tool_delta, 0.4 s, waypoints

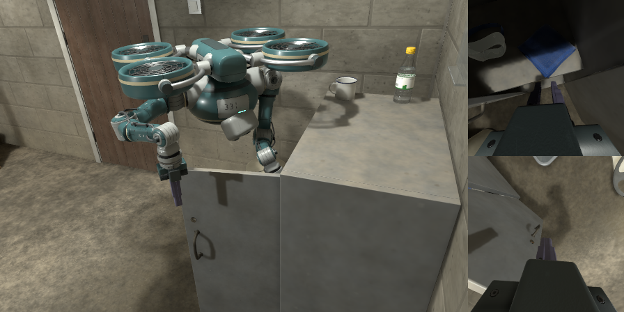R -214 622 843, 0 100 0, -93 0 -36, 0. L 165 809 1003, 39 88 -26, -56 0 -83, 20. Camera 1435, -3 49 87, 100 7 0

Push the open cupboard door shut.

R500500482 L508500484500500500500
